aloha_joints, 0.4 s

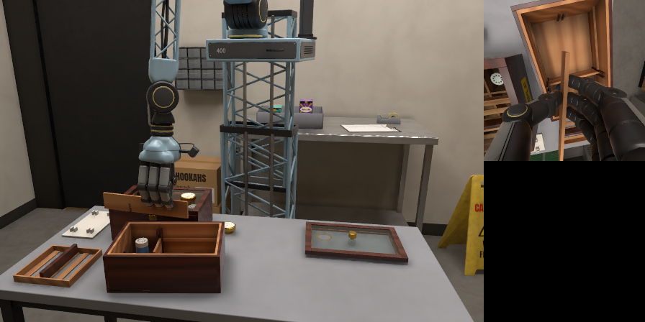R joints 2 63 -1 108 52 2 -58, 678 -23 996, 14 1 -99, 99 8 14, 0, tips 0 -13 176, 30 10 178, 0 11 178, -30 10 178. Torso joints 889. Base. Camera 1521 530 1394, -90 -34 -28, -35 94 0
[0.031, 1.098, -0.015, 1.883, 0.902, 0.036, -1.017, 0.00, 0.000, -0.013, 0.176, 0.030, 0.010, 0.178, 0.000, 0.011, 0.178, -0.030, 0.010, 0.178, 0.889, 0.000, 0.000, 0.000]

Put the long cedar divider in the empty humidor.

[-0.070, 1.144, -0.004, 1.819, 0.807, 0.064, -1.065, 0.00, 0.000, 0.012, 0.163, 0.030, -0.004, 0.173, 0.000, -0.001, 0.172, -0.030, -0.003, 0.172, 0.889, 0.000, 0.000, 0.000]
